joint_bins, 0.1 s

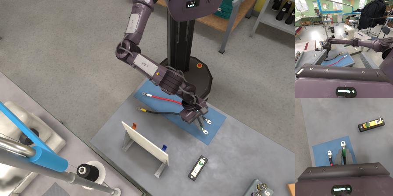R joints 61 36 -50 79 -72 -29 -95, 661 -160 60, 46 24 -85, 45 -89 0, 10. L joints 70 52 -12 144 -65 16 -64, 319 9 425, 28 -91 -29, -96 -26 -11, 110. Torso joints 698. Base. Camera 947 -381 965, -47 3 -88, 23 97 -9

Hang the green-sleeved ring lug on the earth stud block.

133 123 126 114 130 127 126 0 128 128 128 128 128 128 128 255 128 128 128 128
